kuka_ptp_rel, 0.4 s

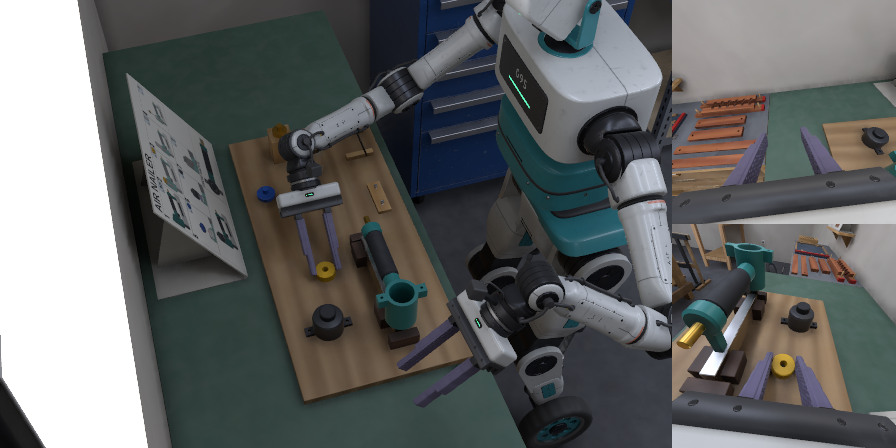R joints 52 4 -37 56 -104 75 -66, 575 77 43, 0 78 -63, 100 0 0, 41. L joints 9 63 20 113 59 -77 -166, 531 491 234, 77 5 -64, 6 -100 0, 60. Torso joints 393. Base. Camera 817 1167 1487, -16 -63 -76, -96 27 -3

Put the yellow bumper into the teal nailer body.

R: PTP_REL {A1 1.08, A2 1.47, A3 -0.68, A4 8.52, A5 -1.50, A6 0.93, A7 10.42}
R: GRIP(30.9)
L: PTP_REL {A1 -0.07, A2 -0.03, A3 0.10, A4 0.01, A5 0.01, A6 -0.01, A7 -0.04}
